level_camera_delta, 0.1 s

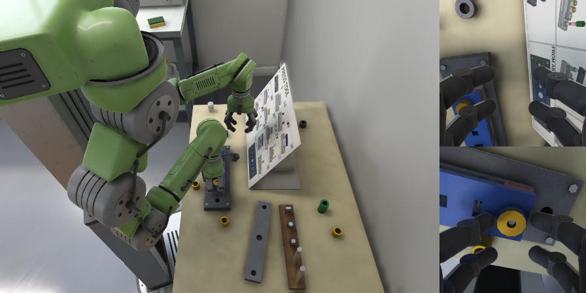R -71 850 537, -7 100 -2, 26 0 -97, 32, tips 19 -24 146, 18 24 146, -18 23 146, -18 -23 146. L 38 778 740, 0 100 0, 99 0 -17, 33, tips 19 25 147, 18 -24 146, -18 -24 147, -18 24 146. Base. Camera 927, -4 77 64, 100 5 0

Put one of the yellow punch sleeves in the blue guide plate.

R502499495500460500501t500500500i500500500m500499500r500500500 L500500500500500500499i500500500m500500499r500500500 B500500500
